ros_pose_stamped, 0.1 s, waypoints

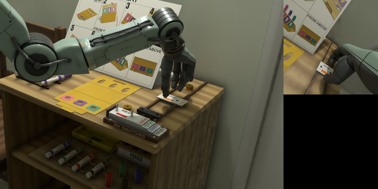R 728 -196 48, 0 1 -100, 97 23 0, 51, tips 20 21 149, 31 91 151, 8 91 150, -14 49 80. Camera -122 -898 537, 65 63 -43, 73 -68 9
pose: {position: {x: 0.7279, y: -0.1959, z: 0.0484}, orientation: {x: -0.621, y: -0.784, z: -0.001, w: 0.003}}
gripper: {position: 0.0507}
thumb: {thumb_x: 0.0200, thumb_y: 0.0212, thumb_z: 0.1488}
index: {index_x: 0.0314, index_y: 0.0912, index_z: 0.1505}
middle: {middle_x: 0.0084, middle_y: 0.0910, middle_z: 0.1502}
ring: {ring_x: -0.0136, ring_y: 0.0486, ring_z: 0.0799}

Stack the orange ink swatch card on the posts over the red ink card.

pose: {position: {x: 0.7289, y: -0.1979, z: 0.0298}, orientation: {x: -0.621, y: -0.784, z: -0.001, w: 0.002}}
gripper: {position: 0.0521}
thumb: {thumb_x: 0.0200, thumb_y: 0.0213, thumb_z: 0.1488}
middle: {middle_x: 0.0084, middle_y: 0.0916, middle_z: 0.1502}
ring: {ring_x: -0.0136, ring_y: 0.0480, ring_z: 0.0792}
